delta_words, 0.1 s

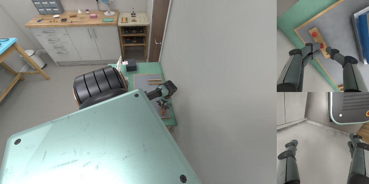R 233 1055 -258, 4 100 -2, -41 4 91, 126, tips 0 -75 146, 12 74 147, -12 74 147. L 191 757 413, 0 100 0, -87 0 49, 13, tips 0 16 145, 12 -14 146, -12 -15 147. Base. Head 65 54. Camera 1682, 0 81 59, 100 0 0

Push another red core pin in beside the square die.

R right 0 L down 1 open 1t500500500i500499500m500500500 B500500500
